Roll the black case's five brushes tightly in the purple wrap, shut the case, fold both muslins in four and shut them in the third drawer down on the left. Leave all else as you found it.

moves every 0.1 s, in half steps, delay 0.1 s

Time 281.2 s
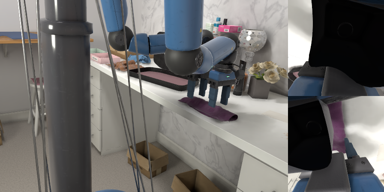C519 R576585479499600499586501552054e528529416 L560585503499600500415499448054e481529498

R515502509 L515502509
R515502509 L515502509
R509506505 L510506506
R502510501 L503510502
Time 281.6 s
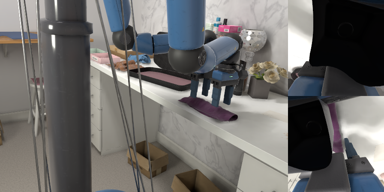C519 R580585481499600500586501552054e530529418 L564585505499600500415500448054e484528498

R500510500 L498510499
R500512500 L498510499
R500512500 L500512500
R500512500 L500512500
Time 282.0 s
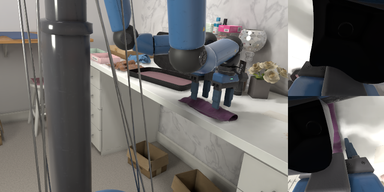C519 R580588481500600500586501552054e531529419 L564588505499600500415500448054e485528498

R500512500 L500512500
R500512500 L500512500
R500510500 L500512500
R498510499 L498512499
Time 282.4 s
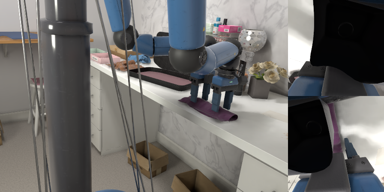C519 R580591481500600500586501552054e531529419 L564591505499600500415500448054e485528498

R498512499 L500512500
R500512500 L500512500
hold
R500502500
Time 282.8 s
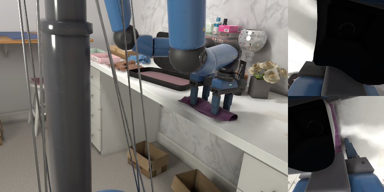C519 R580593481500600500586501552054e531529419 L564593505499600500415500448054e485528498

hold
hold
R500498500500500500497 L500500500500500500497
hold
hold
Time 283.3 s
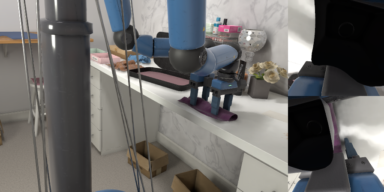C519 R580594481500600500586501552054e531529419 L564594505499600500415500448054e485528498

hold
L500500500500500500497
R499500502500500500497 L500498500500500500497
hold
